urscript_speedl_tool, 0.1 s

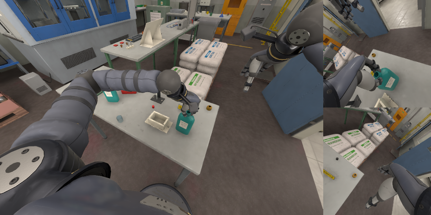R 328 243 363, 0 100 0, 40 0 92, 96, tips 15 -12 123, 21 106 124, 4 106 125, -13 107 122, -28 104 102. L 120 383 310, 0 100 0, -88 0 -48, 15, tips 16 -33 123, 23 -63 125, 7 -65 125, -10 -40 59, -21 -40 54. Camera 1398, 0 74 67, 100 0 0

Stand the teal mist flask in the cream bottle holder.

speedl(in_tool([0.000, 0.000, 0.000, 0.00, 0.00, 0.00]), a=5) # right
rq_move(0) # right
set_thumb([0.000, 0.000, 0.000]) # right
set_index([0.000, 0.000, 0.000]) # right
set_middle([0.000, 0.000, 0.000]) # right
set_ring([0.000, 0.000, 0.000]) # right
set_little([0.000, 0.000, 0.000]) # right
speedl(in_tool([-0.003, 0.004, -0.044, 0.00, 0.00, 0.00]), a=5) # left
rq_move(252) # left
set_thumb([0.000, 0.000, 0.000]) # left
set_index([0.000, 0.000, 0.000]) # left
set_middle([0.000, 0.000, 0.000]) # left
set_ring([0.000, 0.000, 0.000]) # left
set_little([-0.003, -0.008, -0.012]) # left
